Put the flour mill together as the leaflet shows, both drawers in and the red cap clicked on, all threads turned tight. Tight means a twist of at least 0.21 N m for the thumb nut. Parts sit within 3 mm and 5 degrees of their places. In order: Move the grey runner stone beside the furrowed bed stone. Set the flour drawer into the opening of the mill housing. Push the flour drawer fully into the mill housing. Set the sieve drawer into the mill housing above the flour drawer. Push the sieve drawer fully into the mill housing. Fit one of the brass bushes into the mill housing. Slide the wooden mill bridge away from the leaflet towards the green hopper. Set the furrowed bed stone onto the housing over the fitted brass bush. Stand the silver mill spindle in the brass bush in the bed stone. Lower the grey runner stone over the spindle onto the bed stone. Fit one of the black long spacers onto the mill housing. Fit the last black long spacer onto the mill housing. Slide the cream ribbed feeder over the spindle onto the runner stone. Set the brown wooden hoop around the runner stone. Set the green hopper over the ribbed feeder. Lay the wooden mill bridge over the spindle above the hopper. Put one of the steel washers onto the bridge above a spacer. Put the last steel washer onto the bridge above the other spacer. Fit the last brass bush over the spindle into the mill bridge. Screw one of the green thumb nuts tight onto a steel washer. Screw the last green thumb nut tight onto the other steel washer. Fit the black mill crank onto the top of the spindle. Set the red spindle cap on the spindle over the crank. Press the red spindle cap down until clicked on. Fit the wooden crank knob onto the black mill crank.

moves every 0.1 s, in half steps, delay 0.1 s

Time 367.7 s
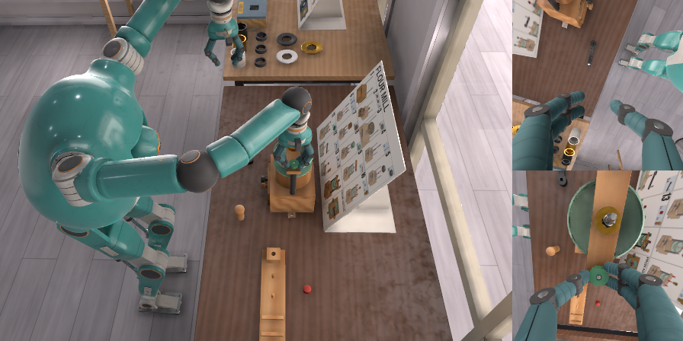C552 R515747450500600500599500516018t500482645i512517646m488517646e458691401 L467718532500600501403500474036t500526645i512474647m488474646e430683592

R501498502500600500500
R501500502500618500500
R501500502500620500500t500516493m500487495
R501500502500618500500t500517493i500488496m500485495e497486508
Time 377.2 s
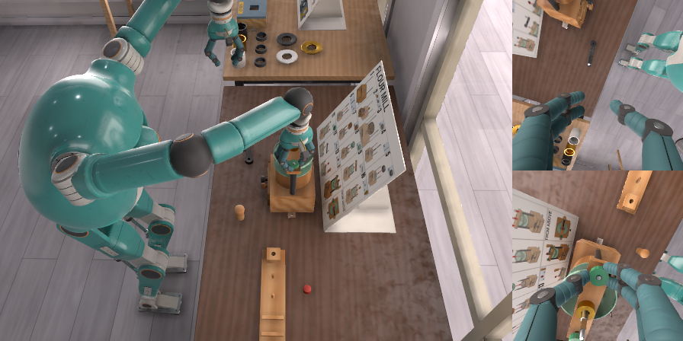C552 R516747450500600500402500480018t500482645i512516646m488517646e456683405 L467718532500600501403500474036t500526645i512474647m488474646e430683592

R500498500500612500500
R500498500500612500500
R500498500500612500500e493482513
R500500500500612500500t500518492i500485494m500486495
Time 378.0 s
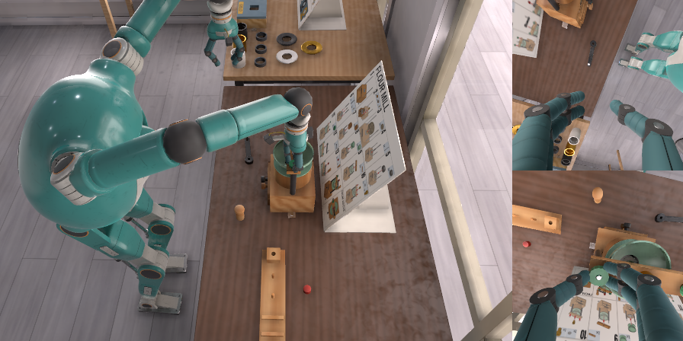C552 R516747449500600500490500600018t500482645i512516647m488517646e453676410 L467718532500600501403500474036t500526645i512474647m488474646e430683592

R501498502500604500500
R503498501500564500500
R502500499502522499500
hold
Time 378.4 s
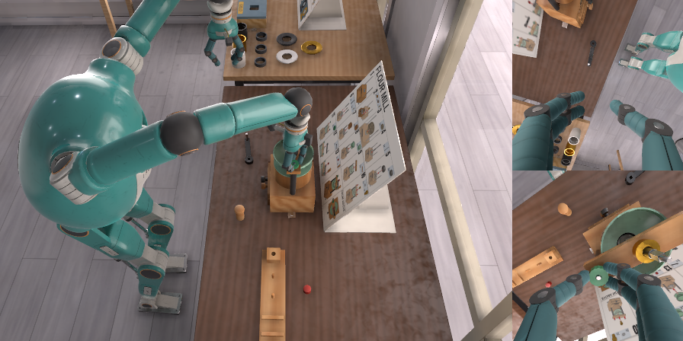C552 R515747450500600500547500588018t500482645i512516646m488517646e452673413 L467718532500600501403500474036t500526645i512474647m488474646e429683593

hold
Rt500514494i500489496m500489496
Rt500505498i500496499m500496499
Rt500499500i500501500m500501500
Rt500498500i500502500m500502500
Rt500498500i500503500m500504500
R502500499t500497500i500504500m500504500
Rt500495500i500507500m500504500
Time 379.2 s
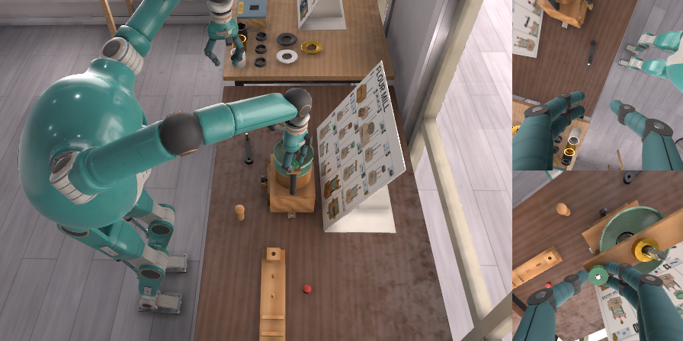C552 R516747450500600501548499588023t500479645i512519647m488519646e451673412 L467718532500600501403500474036t500526645i512474647m488474646e430683593

Rt500497500i500505500m500503500
Rt500498500m500502500
hold
R500500500500492500500m500501500
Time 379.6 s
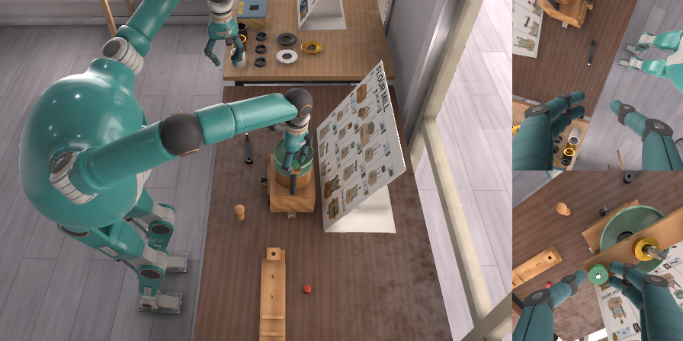C552 R516747450500600501548499588032t500475645i512524647m488523646e452673412 L467718532500600501403500474036t500526645i512474647m488474646e430683593

R500500500500454500500
R500498500500412500500
R502500499500392500500
R502500499499388498500
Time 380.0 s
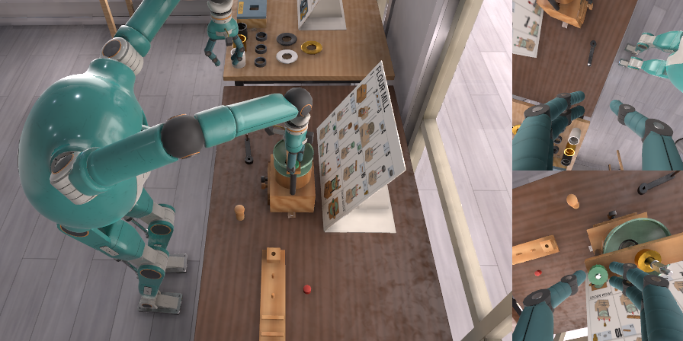C552 R516747450500600501516499599033t500474645i512525647m488524646e452675411 L467718532500600501403500474036t500526645i512474647m488474646e429683593

R501500502499388498500
R501500502500386500500
R503500501500388500500e504512494
R501500502500388500500
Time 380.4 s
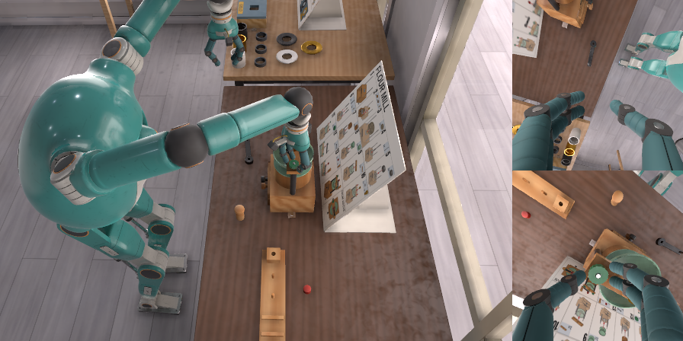C552 R516747450500600500437500578033t500474645i512525647m488524646e454679408 L467718532500600501403500474036t500526645i512474647m488474646e429683593

R501500502499386498500
R500500500500386500500
R500500500500386500500
R499500503500386500500
